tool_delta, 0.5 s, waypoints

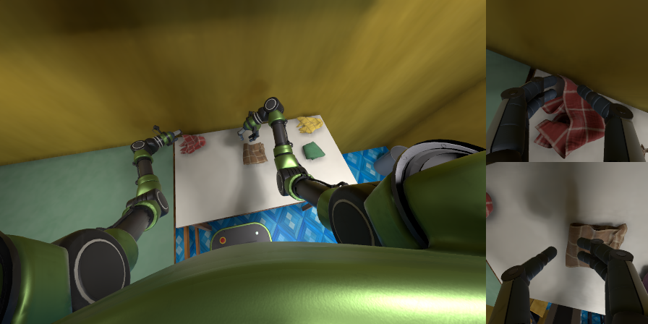R 21 743 525, -23 97 -5, 95 24 19, 30, tips 0 -24 145, 12 23 146, -12 23 146. L -388 788 576, 17 70 69, 81 -50 31, 30, tips 0 24 145, 12 -23 147, -12 -23 146. Base. Head -11 63. Camera 853, 0 89 45, 100 0 0

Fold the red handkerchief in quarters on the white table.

R499500500500500500501t500499500i500501500m500501500 L504495509500500500499t500500500i500500500m500500500 B500499500 E500500
